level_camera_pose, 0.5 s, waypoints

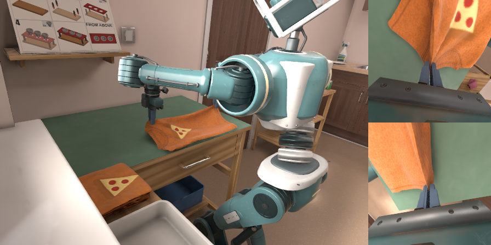R 209 433 1283, 0 100 0, -64 0 77, 4. L -119 435 1007, -1 100 -1, 63 0 -78, 4. Base. Camera 516, 3 39 92, 100 -7 0
R552608571500600500436500577004 L470609502499600499563500422004 B500500500

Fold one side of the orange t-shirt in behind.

R555591567500600500436500577000 L473591498499600499563500422006
